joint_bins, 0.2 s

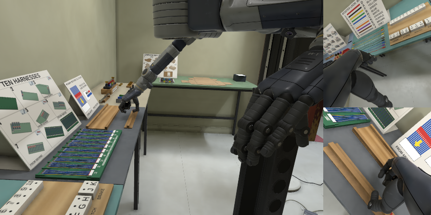R joints 99 82 -138 74 -21 16 98, 328 -545 25, 0 0 -100, 100 2 0, 19, tips 17 23 106, 17 71 108, 6 43 74, -10 40 66, -22 39 60. L joints -5 85 89 131 -55 -113 -118, 302 380 275, 0 0 -100, -100 0 0, 96, tips 15 12 123, 21 -106 124, 4 -106 125, -13 -107 122, -28 -104 102. Torso joints 652. Base. Camera 559 603 411, -33 -90 -28, -94 33 4

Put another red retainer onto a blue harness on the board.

136 129 126 122 137 121 136 52 128 128 128 128 128 128 128 128 128 128 128 128 128 128 128 128 128 128 128 128 128 128 255 128 128 128 128 128 128 128 128 128 128 128 128 128 128 128 128 128 128 128
